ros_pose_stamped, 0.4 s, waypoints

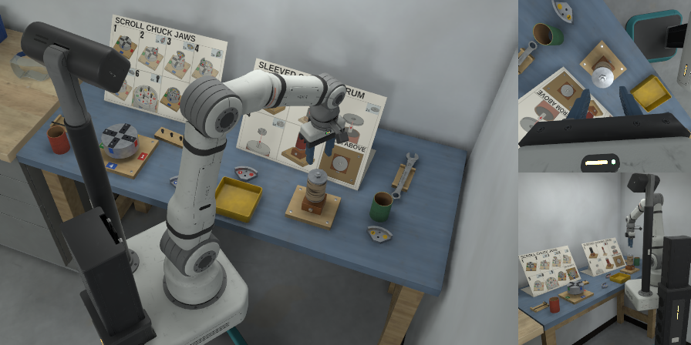R 486 56 1098, 0 0 -100, -100 5 0, 50. Base. Camera -233 -716 2203, 37 55 -75, 84 -55 1
pose: {position: {x: 0.4860, y: 0.0557, z: 1.0983}, orientation: {x: 0.691, y: -0.723, z: 0.001, w: 0.001}}
gripper: {position: 0.0503}
base: {forward: 0.0000, left: 0.0000, turn_left: 0.000}

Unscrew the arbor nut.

pose: {position: {x: 0.4854, y: 0.0585, z: 1.0843}, orientation: {x: 0.461, y: -0.887, z: 0.001, w: -0.002}}
base: {forward: -0.0001, left: 0.0000, turn_left: -0.001}
